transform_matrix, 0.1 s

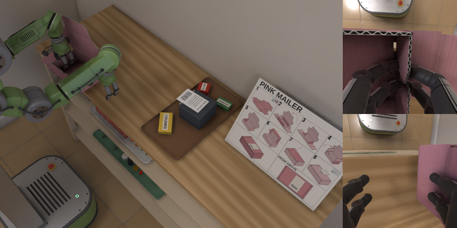R 434 -150 952, -1 39 -92, -2 92 39, 98, tips 18 -57 147, 18 57 147, -18 57 147, -18 -58 147. L 430 139 879, 1 0 -100, -3 100 0, 0, tips 19 5 146, 18 -7 144, -18 -3 144, -18 9 146. Base. Camera -74 -1092 2110, 42 43 -80, 71 -70 0
right matrix: -1.000 -0.018 -0.008 0.434 -0.019 0.923 0.385 -0.150 0.001 0.385 -0.923 0.952; gripper: 0.098; thumb: 0.018 -0.057 0.147; index: 0.018 0.057 0.147; middle: -0.018 0.057 0.147; ring: -0.018 -0.058 0.147
left matrix: -1.000 -0.026 0.012 0.430 -0.026 1.000 -0.003 0.139 -0.012 -0.003 -1.000 0.879; gripper: 0.000; thumb: 0.019 0.005 0.146; index: 0.018 -0.007 0.144; middle: -0.018 -0.003 0.144; ring: -0.018 0.009 0.146
base: 0.000 0.000 0.000

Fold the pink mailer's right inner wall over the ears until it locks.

right matrix: -1.000 -0.027 -0.006 0.435 -0.027 0.933 0.359 -0.135 -0.004 0.359 -0.933 0.952; gripper: 0.100; thumb: 0.018 -0.058 0.147; index: 0.018 0.059 0.146; middle: -0.018 0.058 0.147
left matrix: -1.000 -0.025 0.000 0.428 -0.025 1.000 -0.003 0.138 0.000 -0.003 -1.000 0.868; thumb: 0.018 -0.021 0.129; index: 0.018 0.028 0.121; middle: -0.018 0.030 0.120; ring: -0.018 -0.029 0.120
